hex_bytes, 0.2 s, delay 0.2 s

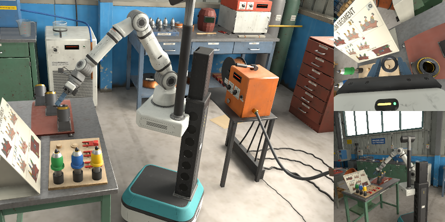R -485 790 1555, -51 72 -47, -22 43 88, 48. Base. Camera 999, 4 45 89, 100 -8 0

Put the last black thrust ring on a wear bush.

9759D075E8068038DEAF7800800800
